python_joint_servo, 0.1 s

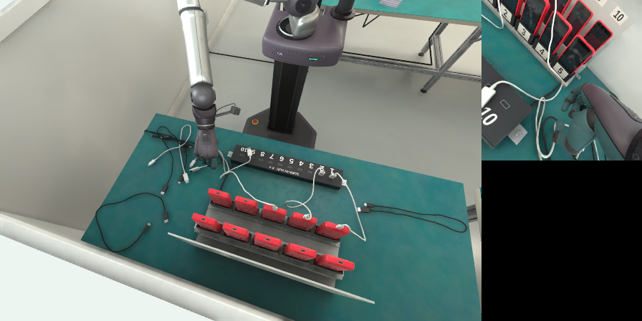R joints 72 76 55 101 -96 13 20, 551 -169 38, 8 4 -100, 96 26 9, 8, tips 18 31 106, 18 63 107, 6 43 74, -10 40 66, -22 39 59. Torso joints 743. Base. Camera 862 63 754, -42 -18 -89, -29 96 -6
arm.servo_j([1.258, 1.334, 0.964, 1.757, -1.679, 0.219, 0.350])
arm.gripper.move(0.008)
arm.move_thumb(0.018, 0.031, 0.106)
arm.move_index(0.018, 0.063, 0.107)
arm.move_middle(0.006, 0.043, 0.074)
arm.move_ring(-0.010, 0.040, 0.066)
arm.move_little(-0.022, 0.039, 0.059)
torso.move(0.743)
base.move(0.000, 0.000, 0.000)

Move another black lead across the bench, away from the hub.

arm.servo_j([1.290, 1.473, 1.020, 1.686, -1.426, 0.277, -0.096])
arm.move_middle(0.006, 0.043, 0.075)
arm.move_ring(-0.010, 0.040, 0.065)
arm.move_little(-0.021, 0.039, 0.059)
